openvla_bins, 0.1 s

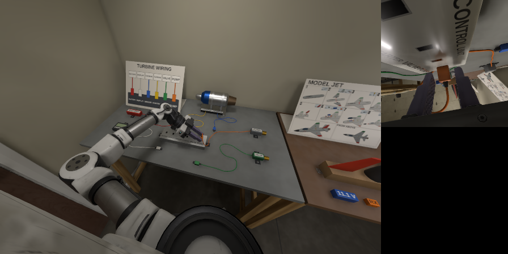R 51 50 662, 79 56 24, 27 -67 69, 30. Camera 551, 0 -71 -70

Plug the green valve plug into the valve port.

126 127 127 128 128 128 69
